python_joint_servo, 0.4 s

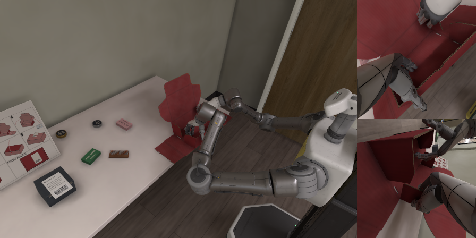R joints 41 28 -26 112 35 -73 -45, 728 -120 837, 74 -15 -65, 16 99 -4, 0, tips 17 42 134, 24 55 135, 3 55 135, -11 55 132. L joints 61 38 -47 111 60 -97 55, 622 74 815, -28 5 -96, -91 30 28, 100, tips 9 8 134, 25 -109 135, 7 -107 135, -11 -109 131. Torso joints 534. Base. Camera 182 1006 1748, 41 -66 -62, -81 -59 9
right.servo_j([0.715, 0.491, -0.458, 1.963, 0.610, -1.271, -0.792])
right.gripper.move(0.000)
right.move_thumb(0.017, 0.042, 0.134)
right.move_index(0.024, 0.055, 0.135)
right.move_middle(0.003, 0.055, 0.135)
right.move_ring(-0.011, 0.055, 0.132)
left.servo_j([1.072, 0.656, -0.825, 1.937, 1.052, -1.692, 0.964])
left.gripper.move(0.100)
left.move_thumb(0.009, 0.008, 0.134)
left.move_index(0.025, -0.109, 0.135)
left.move_middle(0.007, -0.107, 0.135)
left.move_ring(-0.011, -0.109, 0.131)
torso.move(0.534)
base.move(0.000, 0.000, 0.000)

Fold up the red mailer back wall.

right.servo_j([0.548, 0.464, -0.521, 2.037, 0.285, -1.020, -0.863])
right.move_thumb(0.021, 0.082, 0.111)
right.move_index(0.020, 0.033, 0.122)
right.move_middle(0.005, 0.043, 0.129)
right.move_ring(-0.011, 0.045, 0.127)
left.servo_j([1.069, 0.645, -0.832, 1.899, 1.094, -1.705, 0.953])
left.gripper.move(0.084)
left.move_thumb(0.009, 0.005, 0.134)
left.move_middle(0.006, -0.105, 0.138)
torso.move(0.532)
